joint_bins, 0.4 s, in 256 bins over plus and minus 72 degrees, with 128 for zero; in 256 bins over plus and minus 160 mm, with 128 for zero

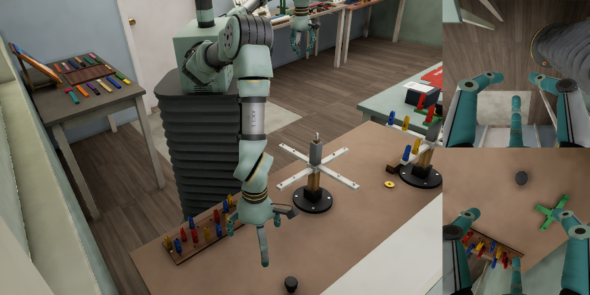R joints 134 43 131 98 24 31 -148, 255 -629 165, 0 1 -100, -65 -76 -1, 132, tips 0 -74 147, 64 37 147, -64 37 147. L joints 126 62 -111 125 -105 110 -80, 370 298 364, 0 0 -100, -25 -97 0, 50, tips 0 33 146, 28 -17 146, -29 -17 147. Torso joints 416. Base. Camera 336 -1186 829, -21 81 -55, 98 19 -10

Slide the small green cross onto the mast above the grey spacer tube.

105 151 143 90 115 142 122 237 128 128 128 128 128 128 128 128 128 128 128 128 128 128 128 128 90 128 128 128 128 128 128 128 128 128 128 128 128 128
